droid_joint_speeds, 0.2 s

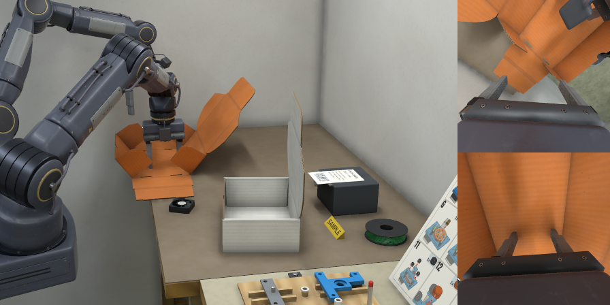R joints -33 67 9 61 -27 67 -20, 502 141 865, 0 0 -100, 95 -31 0, 70. L joints 22 32 22 74 -32 76 -67, 533 336 978, 0 -1 -100, -95 -31 0, 110. Torso joints 478. Base. Camera -162 -1395 1459, 47 82 -32, 87 -49 0

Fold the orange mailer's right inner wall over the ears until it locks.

[0.00, 0.00, 0.00, 0.00, 0.00, 0.00, 0.00, 0.36, -0.10, 0.20, 0.19, -0.24, -0.15, 0.29, -1.04, 0.00, 0.000, 0.000, 0.000, 0.00]
